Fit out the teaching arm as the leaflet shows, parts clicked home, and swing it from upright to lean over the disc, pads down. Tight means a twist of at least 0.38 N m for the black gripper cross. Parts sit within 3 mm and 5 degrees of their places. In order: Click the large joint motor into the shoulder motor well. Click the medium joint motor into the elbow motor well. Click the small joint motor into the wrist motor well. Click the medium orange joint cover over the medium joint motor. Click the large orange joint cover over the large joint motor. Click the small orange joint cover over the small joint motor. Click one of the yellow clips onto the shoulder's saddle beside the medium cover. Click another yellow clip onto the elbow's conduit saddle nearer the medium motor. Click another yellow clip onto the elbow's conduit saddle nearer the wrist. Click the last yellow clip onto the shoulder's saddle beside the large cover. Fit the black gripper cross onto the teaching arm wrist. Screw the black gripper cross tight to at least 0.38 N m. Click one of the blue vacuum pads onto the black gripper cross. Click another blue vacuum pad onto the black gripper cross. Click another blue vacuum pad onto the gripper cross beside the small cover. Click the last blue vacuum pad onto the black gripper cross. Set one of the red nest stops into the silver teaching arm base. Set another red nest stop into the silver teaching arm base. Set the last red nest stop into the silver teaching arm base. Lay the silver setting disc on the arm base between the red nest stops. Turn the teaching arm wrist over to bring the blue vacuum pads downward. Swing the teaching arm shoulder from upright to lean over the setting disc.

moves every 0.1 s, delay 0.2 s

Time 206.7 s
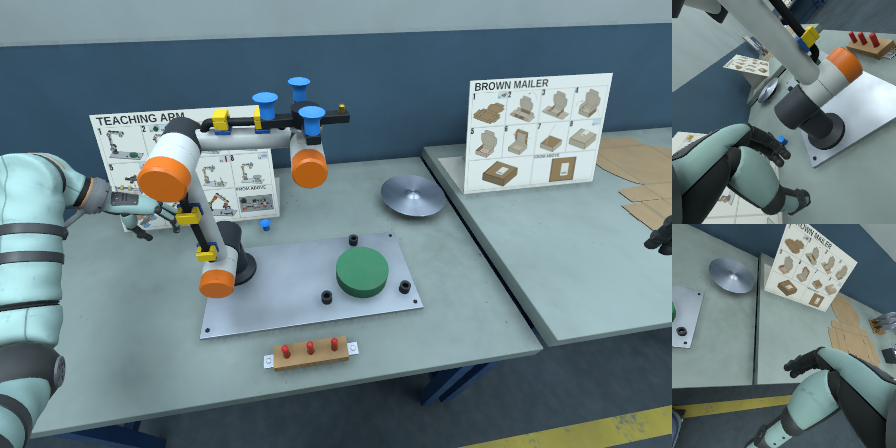C546 R587556290481594472553534578081t513490603i518589604m503590605e617502216 L408607345504600508409507458040t513487604i517434605m503435606e400595271 E500536

B507517432
B507515438
B506513447
B504511459
B503507472
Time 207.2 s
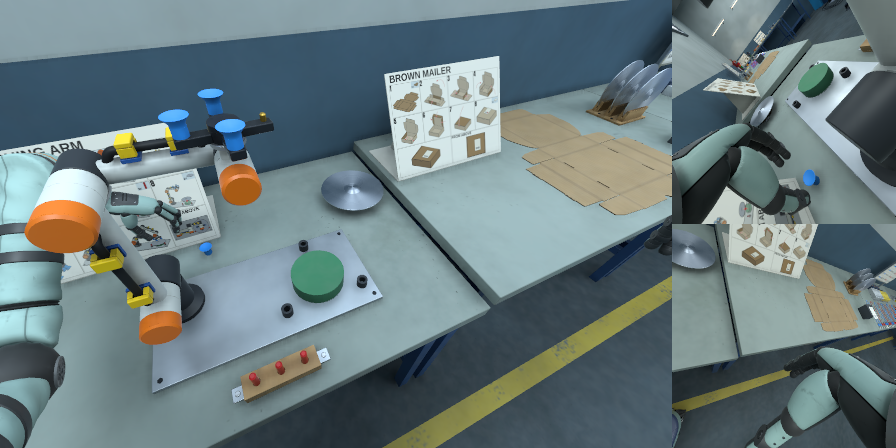C546 R587556290481594472553534578081t513490603i518589604m503590605e617502216 L408607345504600508409507458040t513487604i517434605m503435606e400595271 E500536

B501503486
hold
hold
hold
hold
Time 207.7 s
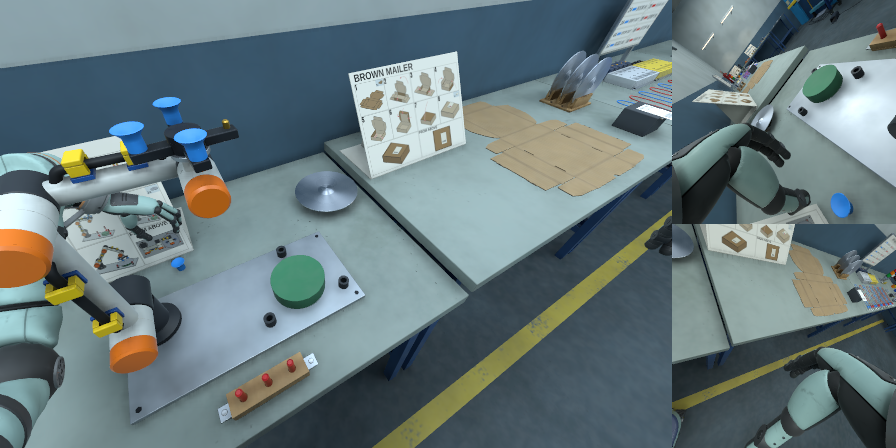C546 R587556290481594472553534578081t513490603i518589604m503590605e617502216 L408607345504600508409507458040t513487604i517434605m503435606e400595270 E500536

L496513500499502500500
L492527501497503500500
L492534501497503501500
L494536500497504503500
L497532499497503504500
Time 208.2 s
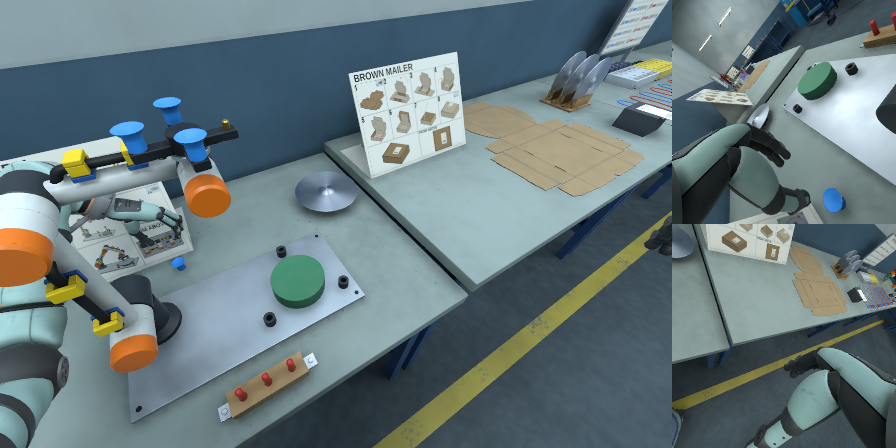C546 R587556290481594472553534578081t513490603i518589604m503590605e617502217 L407613345504600505408506460040t513487604i517434605m503435606e401595271 E500536

L499525499499502503500
L500513499500501502500e508503503
hold
L500498499
hold
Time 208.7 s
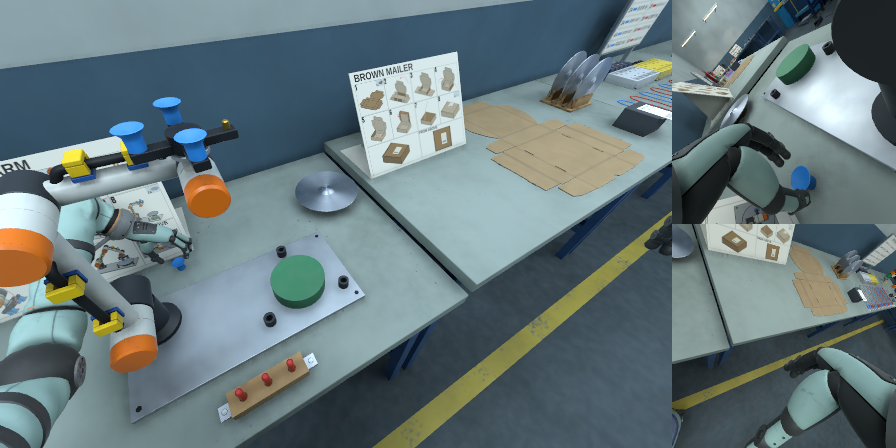C546 R587556290481594472553534578081t513490603i518589604m503590605e617502216 L405629345500600501406501465040t513487604i517434605m503435606e405598272 E500536

L500500499
L500507501
L500514502
L500515501
L501513499t500497500i500503500m500503500
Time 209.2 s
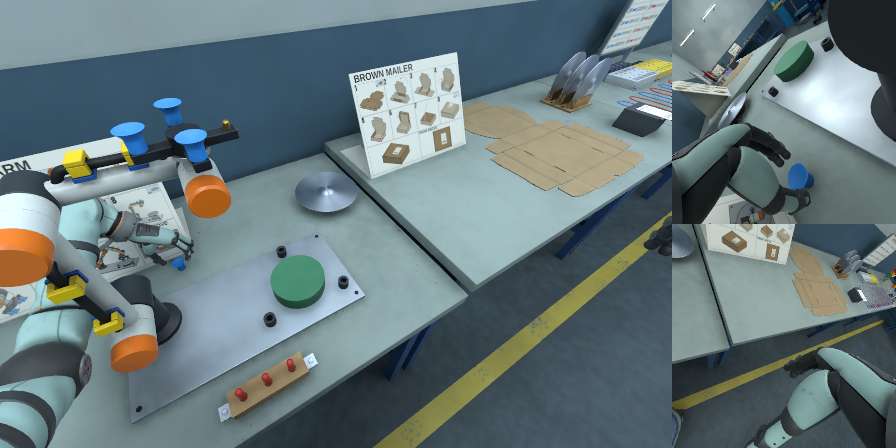C546 R587557290481594472553534578081t513490603i518589604m503590605e617502217 L405632346500600501406500465040t513487604i517434605m503435606e405598272 E500536

L501508499t500491500i500508500m500506500
L500503499t500495500i500505500
Lt500495500i500505500m500506500
L500499499t500496500i500505500m500506500
L500499499m500506500
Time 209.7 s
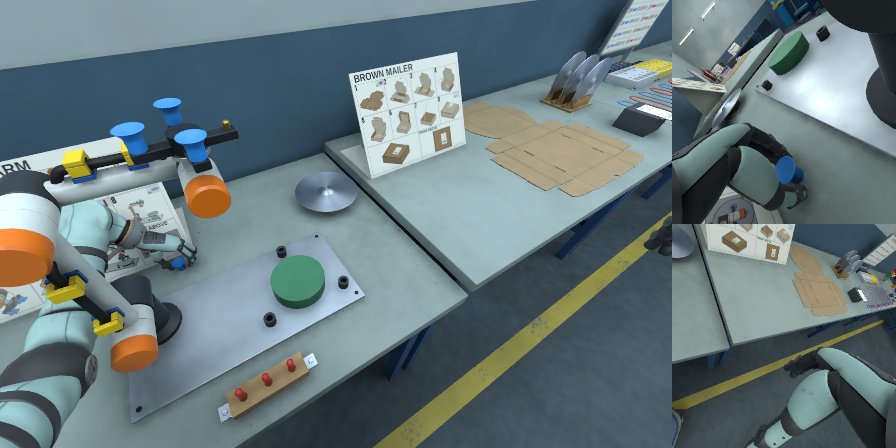C546 R587556290481594472553534578081t513490603i518589604m503590605e617502217 L405637346500600501406500465029t513482604i517440605m504440606e407599273 E500536

Lt500496500i501505500m500506500
Lt500496500i501505500m500506500
Lt500496500i500505500m500506500
Lt500495500i500505500m500506500
Lt500499500i500502500m500506500
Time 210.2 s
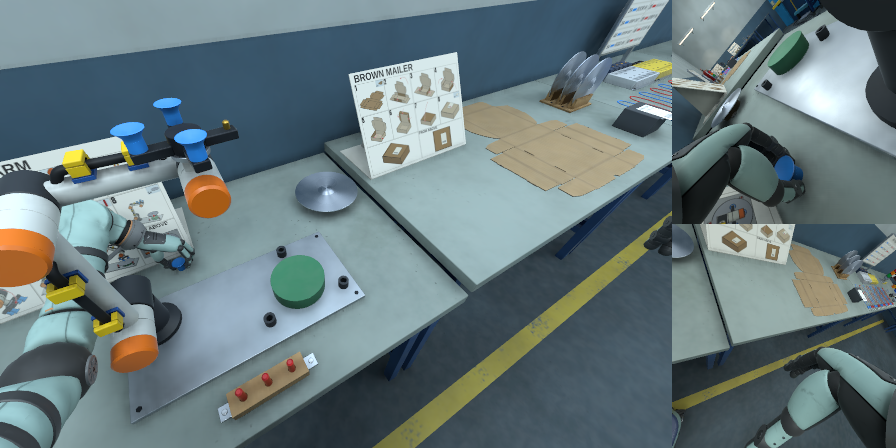C546 R587557290481594472553534578081t513490603i518589604m503590605e617502217 L405638346500600501406500465015t513476605i518448605m504449606e407599273 E500536

Lt500498499i500502499m500502499
Lt500493498i499505498m500502498
L500497499t500490497i499506498
L499486499500499499500
L499472498500498499500
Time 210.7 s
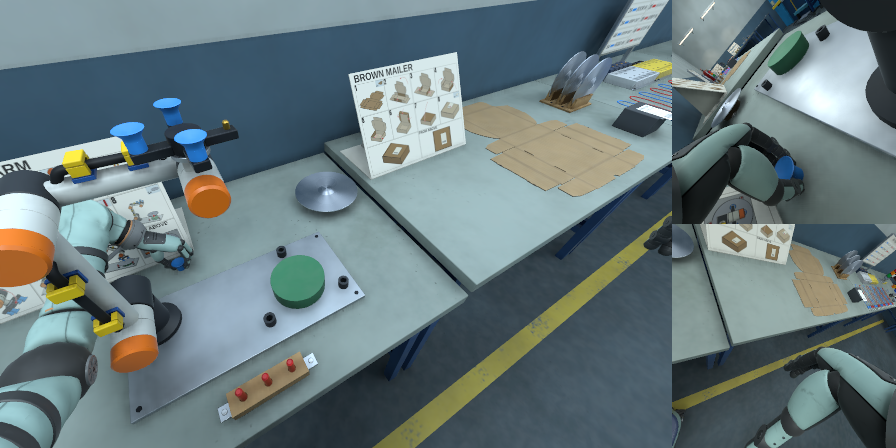C546 R587557290481594472553534578081t513490603i518589604m503590605e617502217 L405638346500600501406500465011t513475604i518450605m503453606e407599273 E500536

L496461496501495497500t501492498m500503499
L494453495503491495500t501491498i500507498
L492449493503489494500t501490497m500504498
L490448491502489494500t501489497i500508497e484492494
L491447492502489494500e484490496
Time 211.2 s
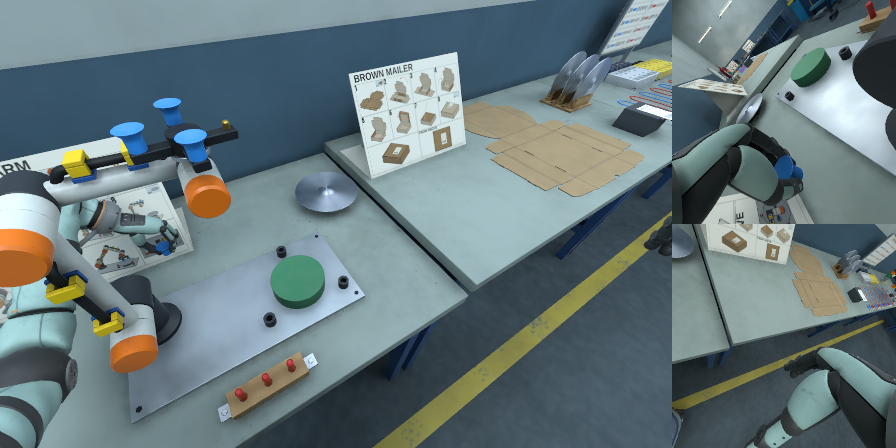C546 R587557290481594472553534578081t513490603i518589604m503590605e617502216 L403619345504600504411506455010t512474604i518449605m503453606e402597270 E500536

L493447492502488494500e482487495
L495446491502488494500m501502499e482485495
L496446491502489494500e483482496
L499447491501489495500e484480498
L502447492500489495500e485478500
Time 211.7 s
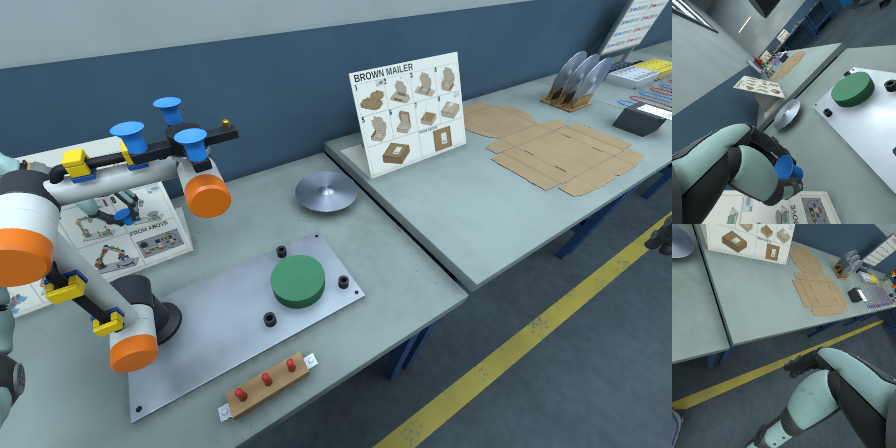C546 R587556290481594472553534578081t513490603i518589604m503590605e617502216 L399590341513599511424516437009t512474604i518450605m503454605e392591266 E500536

L507447493500489496500e486476502
L511447494501490496500e489474504
L516448495500490497500e491472505
L521451496499490498500e494469508
L527454498499491498500e497468511
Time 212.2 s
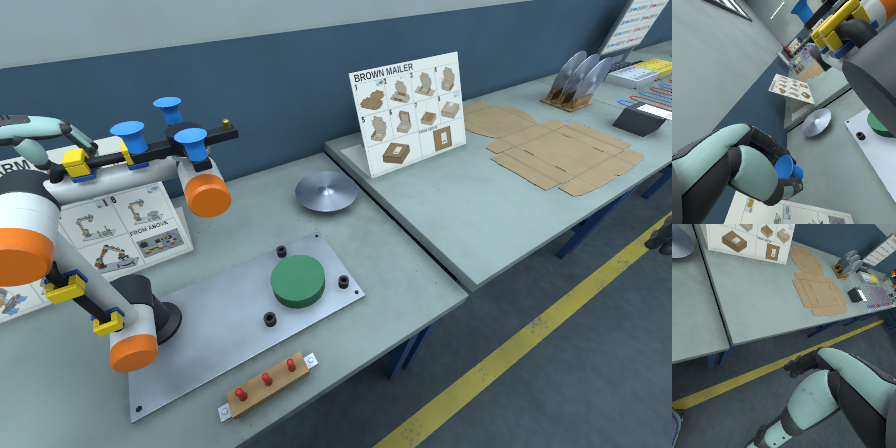C546 R587556290481594472553534578081t513490603i518589604m503590605e617502217 L403561337517597515440522423009t512474604i518450605m504454605e384578266 E500536

L531456500499492499500t502490497e501467514
L536460503499493500500e506467517
L540464505499493500500e511468519
L540471506499494501500e515472520
L536478506499496501500e517476520
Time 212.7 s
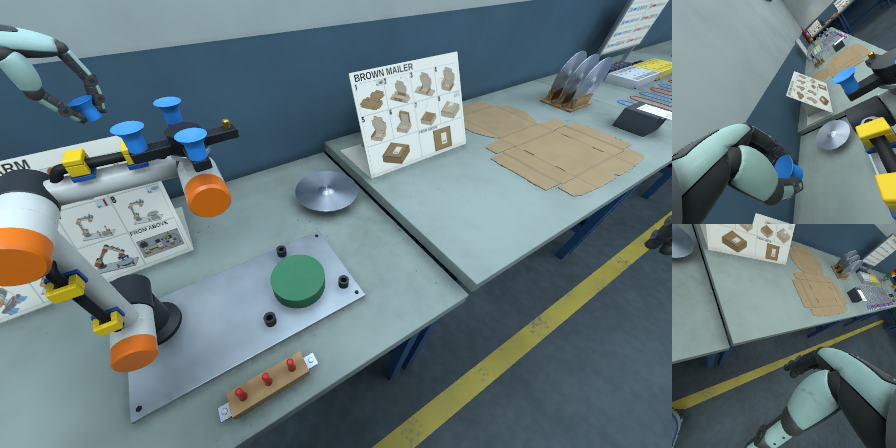C546 R587556290481594472553534578081t513490603i518589604m503590605e617502217 L420537338515598514454520413009t513473604i518449605m504454605e383559273 E500536

L522487503500498500500
L507495500
hold
L499499499
hold
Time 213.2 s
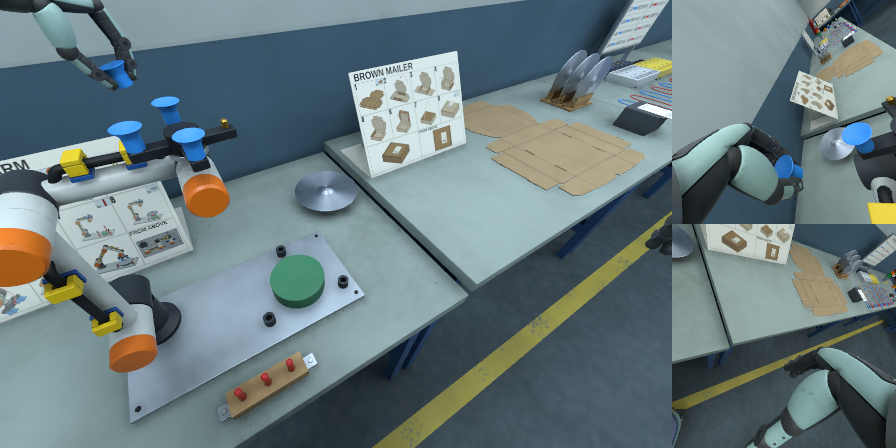C546 R587556290481594472553534578081t513490603i518589604m503590605e616502216 L432529340513598513459518411009t513473604i518449605m504454605e388548279 E500536

hold
L501499499
hold
L500499499
Lt502490497i499509497m500501500
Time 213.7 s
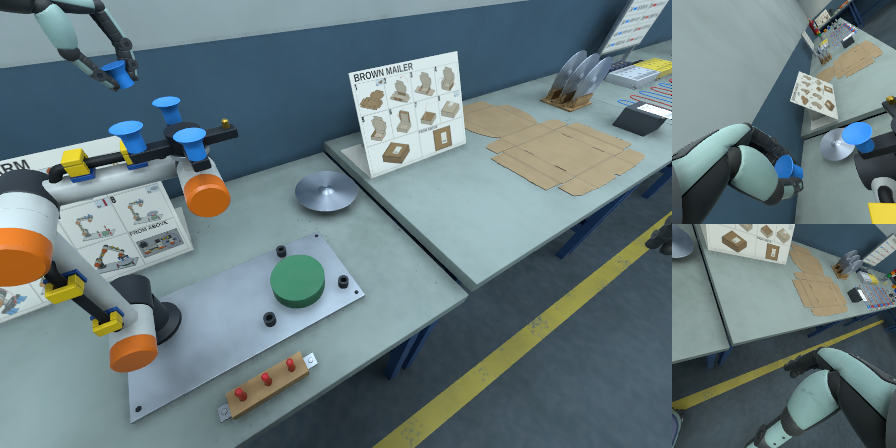C546 R587556290481594472553534578081t513490603i518589604m503590605e616502216 L432530341514598514459518411009t513473604i518449605m504454605e388549280 E500536

hold
hold
B499498503
B497490513
B495479527
B492468540
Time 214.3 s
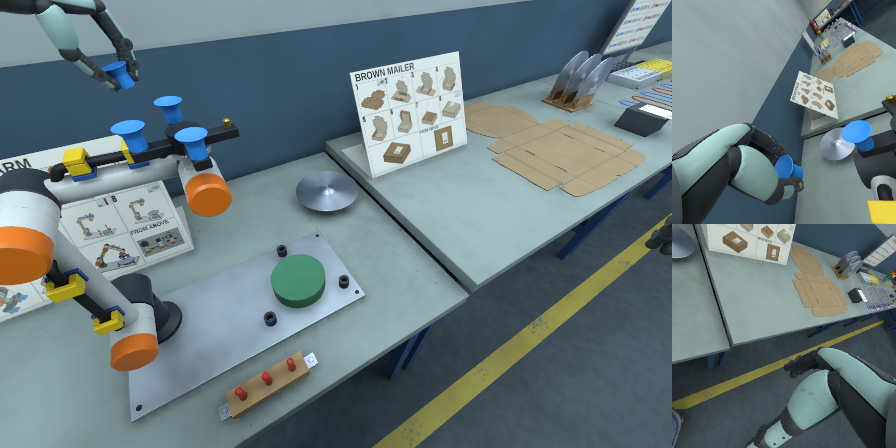C546 R587556290481594472553534578081t513490603i518589604m503590605e617502216 L432530341514598513459518411009t513473604i518449605m504454605e389549280 E500536

B490459551
B489453561
B488448568
B488444571
B488444570
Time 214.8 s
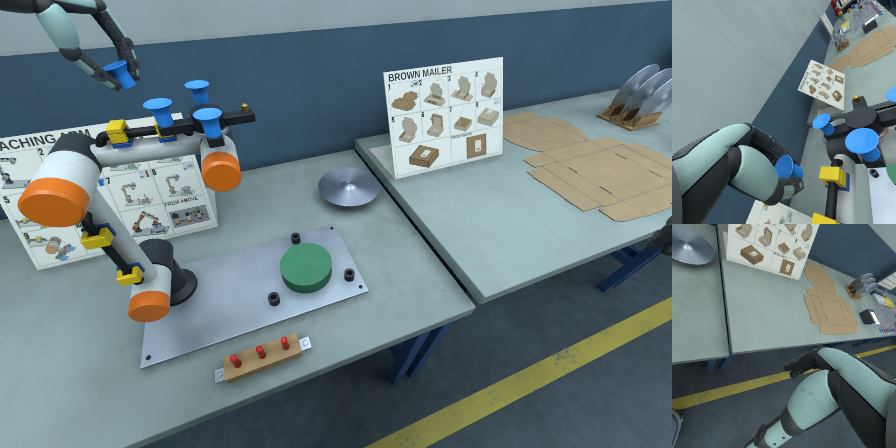C546 R587556290481594472553534578081t513490603i518589604m503590605e614502214 L432529341514598514459518411009t513473604i518449605m504454605e387549284 E500536

B488447567
B489451563
L499499499 B491458554
B492467543
B494477530
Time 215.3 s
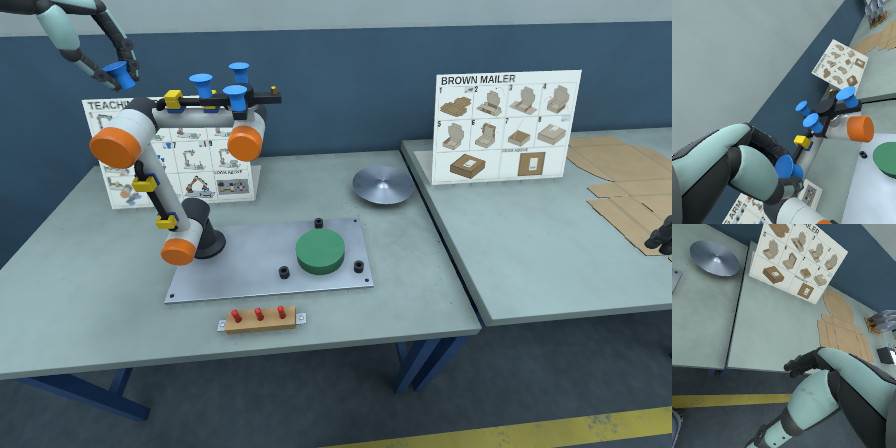C546 R587556290481594472553534578081t513490603i518589604m503590605e614502215 L432529341513598514459518411009t513473604i518449605m504454605e387549283 E500536

B497488516
hold
hold
hold
hold
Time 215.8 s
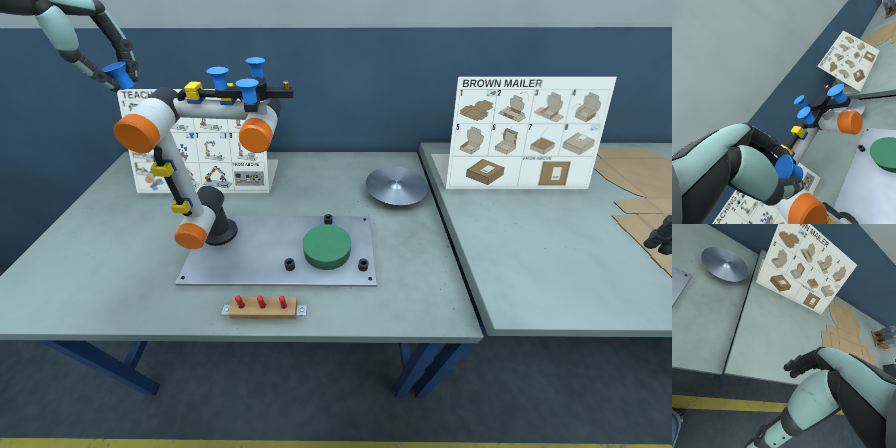C546 R586556290481594472553534578081t513490603i518589604m503590605e616502217 L432530341514598514459518411009t513473604i518449605m504454605e388549280 E500536

hold
hold
hold
hold
L513494505499499501500
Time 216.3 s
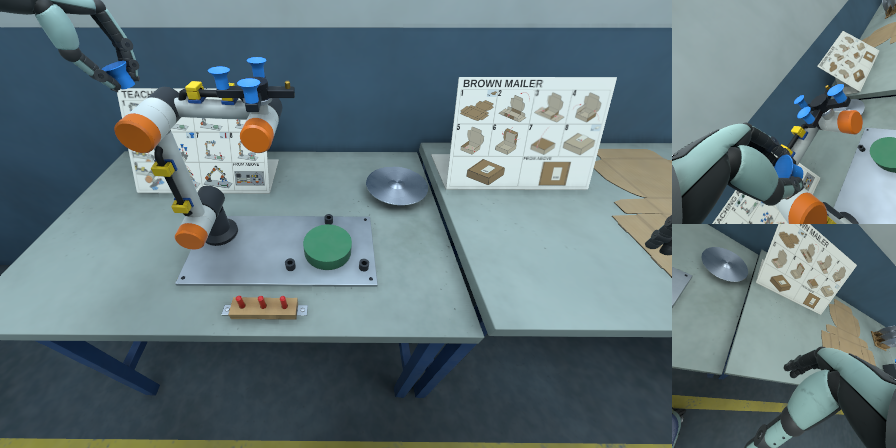C546 R587556290481594472553534578081t513490603i518589604m503590605e616502216 L432530341513598514459518411009t513473604i518449605m504454605e388549280 E500536

L528488512499499502500
L537486517499498504500
L541486520498497504500e538479526
L543488521498497504500e543483525
L544492520499497505500
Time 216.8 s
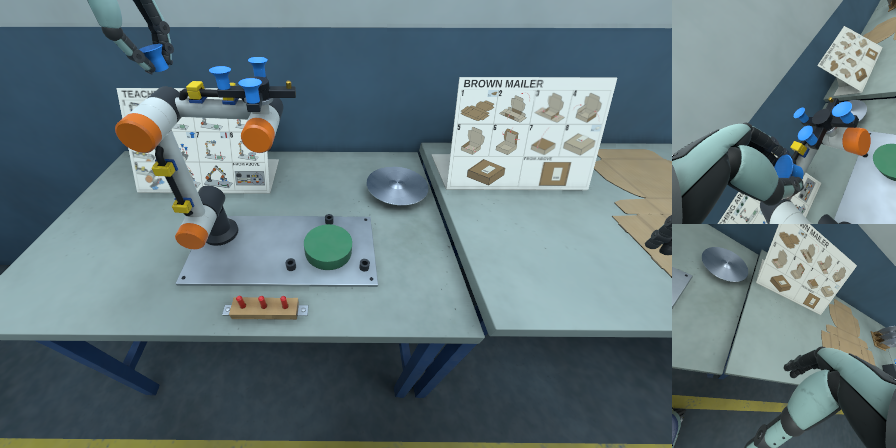C546 R587556290481594472553534578081t513490603i518589604m503590605e617502216 L444525347509599511460514409009t513473604i518449605m504454605e396542286 E500536

L545498517499497505500
L545503514499497504500
L544508510499498504500
L540512507499498504500
L530514504499498503500
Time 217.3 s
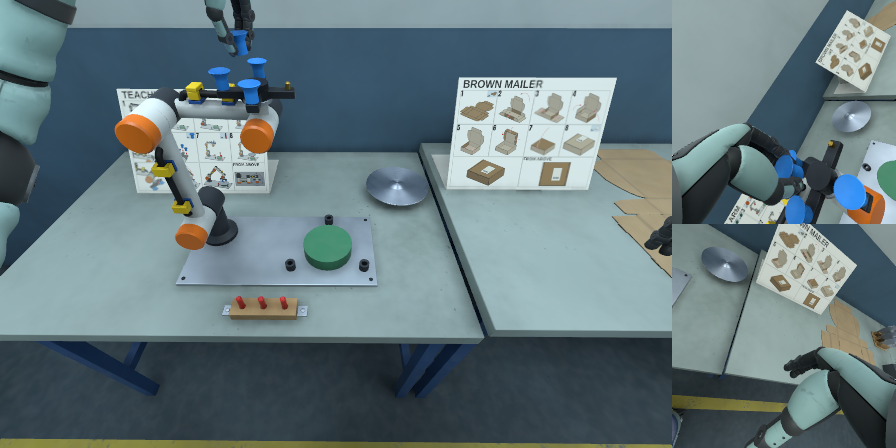C546 R587556290481594472553534578081t513490603i518589604m503590605e616502216 L469525358500600506464506407009t513473604i518449605m504454605e418533297 E500536

L520514501
L509509499
hold
hold
hold
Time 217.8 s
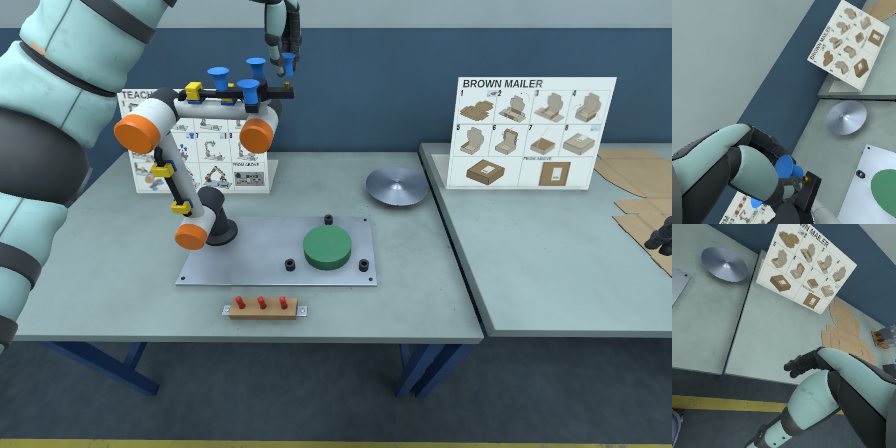C546 R587556290481594472553534578081t513490603i518589604m503590605e616502216 L481532359496600505466503406009t513473604i518449605m504454605e429534299 E500536

hold
hold
hold
L497498498
hold
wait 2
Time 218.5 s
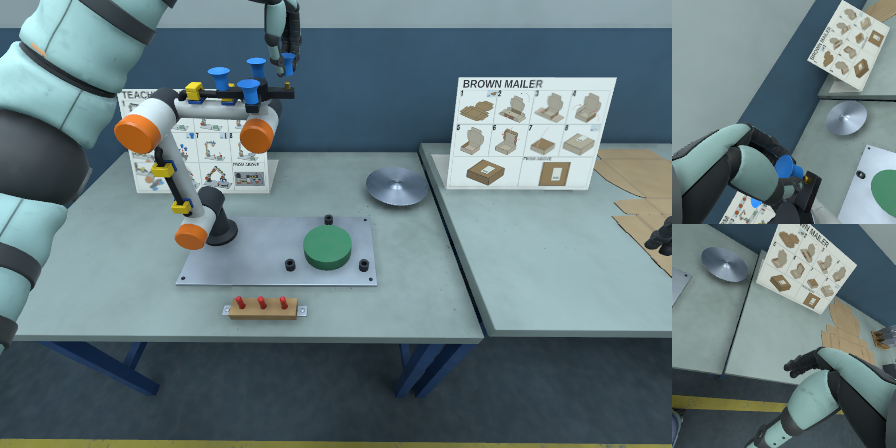C546 R587556290481594472553534578081t513490603i518589604m503590605e616502216 L481532359496600505466503406009t513473604i518449605m504454605e429534299 E500536

L500504497501500502500
L500508496502500503500
L499509497
L498508498
hold
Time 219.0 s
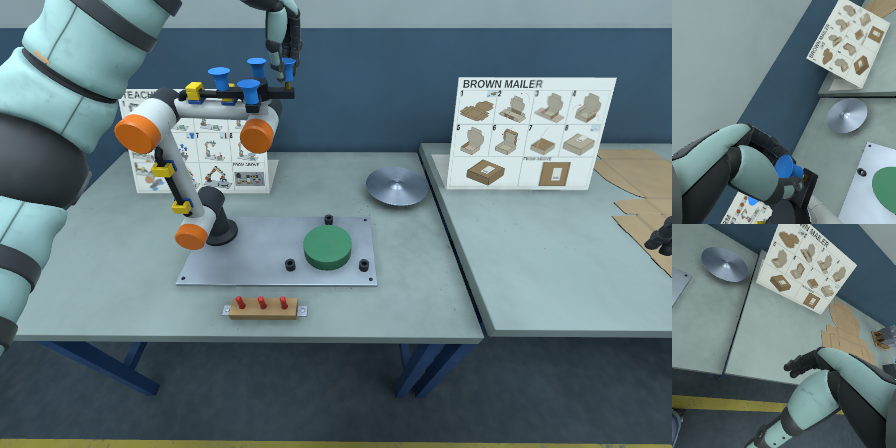C546 R587556290481594472553534578081t513490603i518589604m503590605e616502216 L481534359494600507466504406009t513473604i518449605m504454605e428535300 E500536

L499500499
hold
hold
L499500498t500492498i499508498
Lt500497499i500503499m500501500
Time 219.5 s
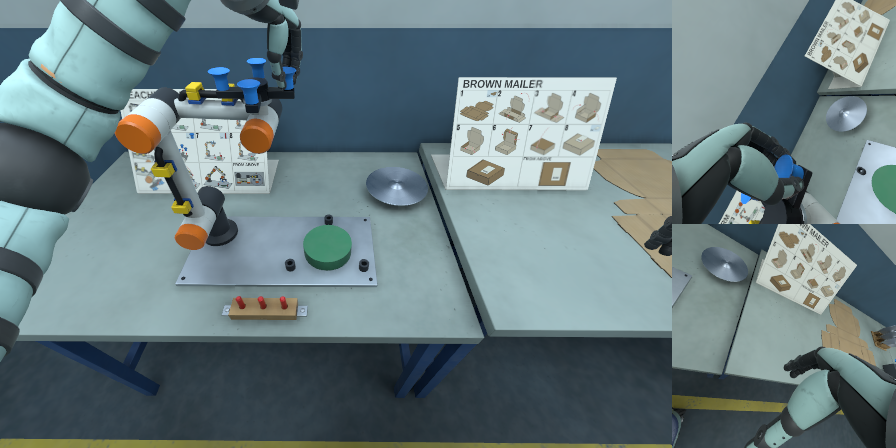C546 R587556290481594472553534578081t513490603i518589604m503590605e616502216 L481536359493600507466504406009t514473604i518449605m504454605e427537300 E500536

Lt500501500i500499500m500499500
Lt500501500i500499500m500498500
Lt500502500i500498500m500497500
L498498499t500502500i500498500m500497500
L499490499498499500500t500506500i500494500m500493500
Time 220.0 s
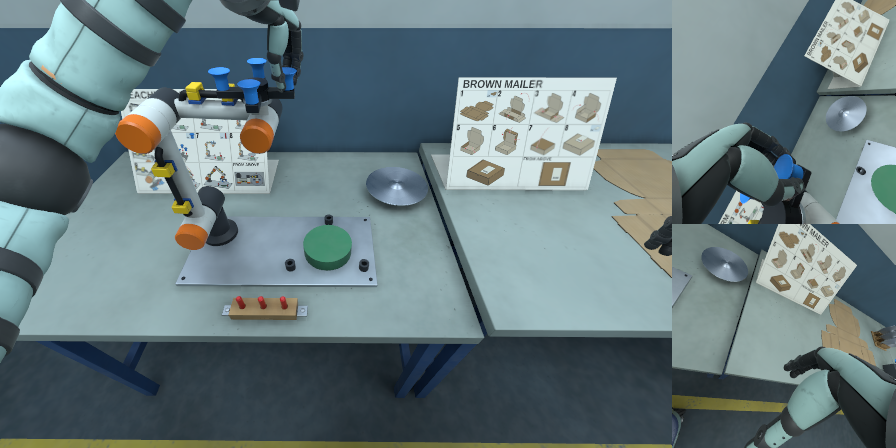C546 R587556290481594472553534578081t513490603i518589604m503590605e616502216 L481536359493600507466504406012t513475604i518448606m504452605e427537300 E500536

L501482498497499499500t500511500i500490500m500485500
L502480498496500499500t500508500i499491500m500487500
L501483498496500499500t500494500i499506500m500504500
L500490498t500486500i499512500m500512500
L499497499i500513499m500512499
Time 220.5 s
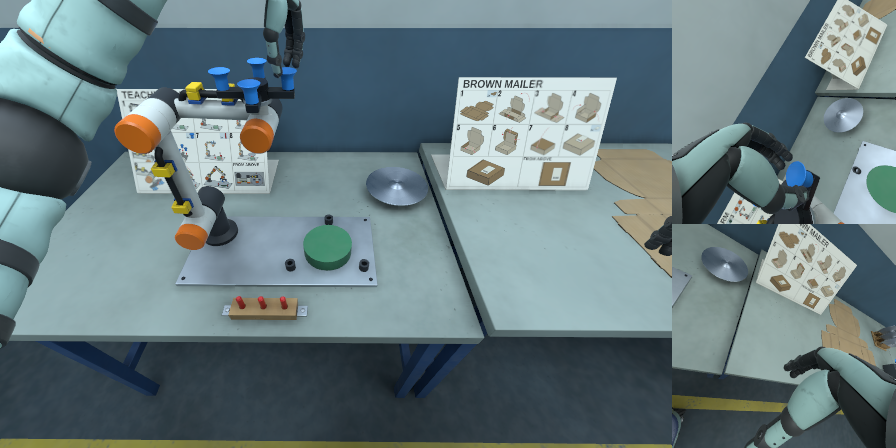C546 R587556290481594472553534578081t513490603i518589604m503590605e616502216 L481530359494600501466499406034t513484604i518438606m503438605e430532299 E500536

Lt500495499i500504499m500501499
Lt499500500i500503500m500502500
Lt500501500i500501500m500500501
Lt500497499i500504499m500502500
Lt500499500i500501500m500502500
Li500501500
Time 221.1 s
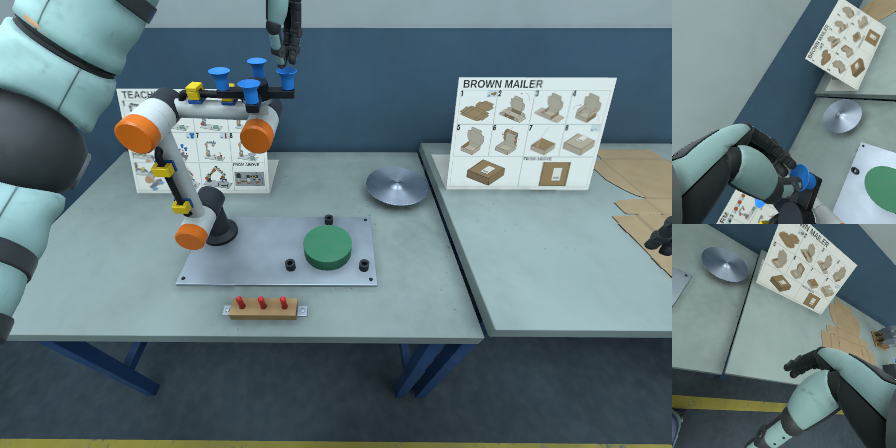C546 R587556290481594472553534578081t513490603i518589604m503590605e616502216 L482529359495600500467498406009t513472604i518451606m503450605e431530299 E500536

Lt500496499i500503499m500502499
Lt500500501i500499500m500501500
L498503498t500498499i500501499m500501499
L498508498t500501501i500498501m500500501
L498509499t500500501m500499500e499512502
L498509499
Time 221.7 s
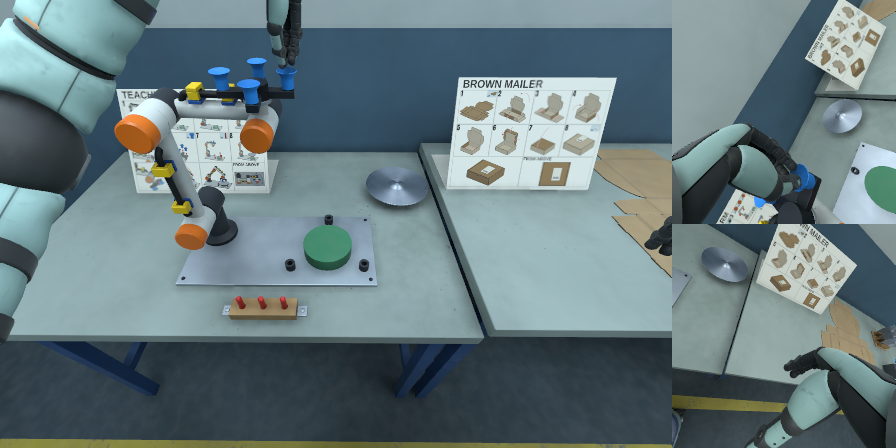C546 R587556290481594472553534578081t513490603i518589604m503590605e616502216 L482530358495600500466499406004t513470604i518453605m503452605e431531299 E500536

L498509500i500498501
hold
L495506501
Lt499503500
L495504501t498504500i500499500
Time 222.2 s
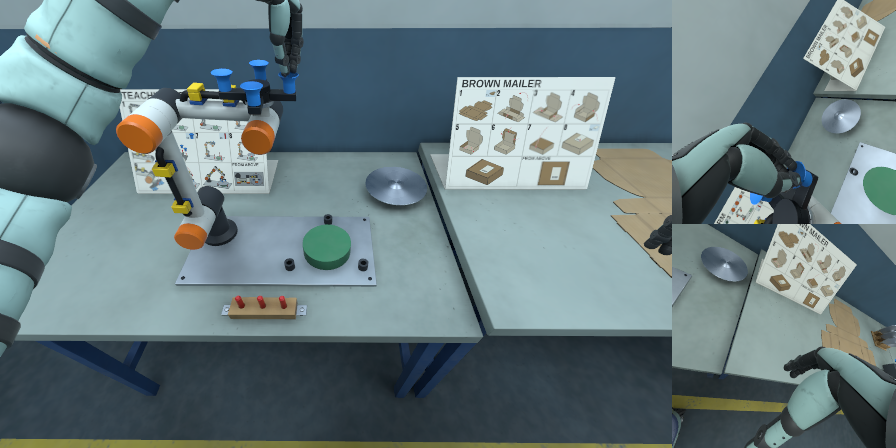C546 R586556290481594472553534578081t513490603i518589604m503590605e616502217 L482532359495600501466499406003t514467604i518452606m503452605e430533300 E500536

L496494501
L497484499t498507501i500496500m500498500
L500480490t499509500i500491499m500492500
L503486479500501500500t500509500i500490500m500490500
L505496467500503500500i500493500
